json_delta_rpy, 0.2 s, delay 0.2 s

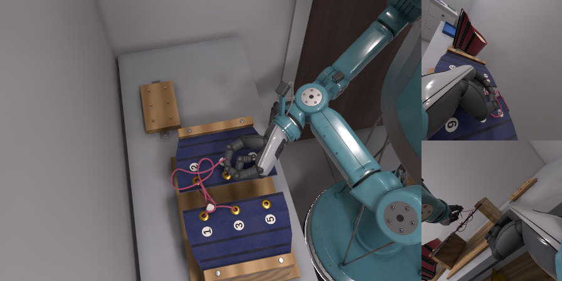R 351 -157 812, 45 89 0, 89 -45 1, 0, tips 21 44 80, 18 47 124, 6 44 74. L 533 -63 927, 94 -23 -23, -20 -97 15, 0, tips 15 -40 106, 20 -48 107, 7 -45 63. Base. Camera 636 326 1674, -11 -51 -85, -97 25 -3

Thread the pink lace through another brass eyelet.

{"left": {"position": {"x": -0.1, "y": -0.7, "z": -2.8}, "rotation": {"roll": -1.7, "pitch": -0.9, "yaw": 0.3}}}
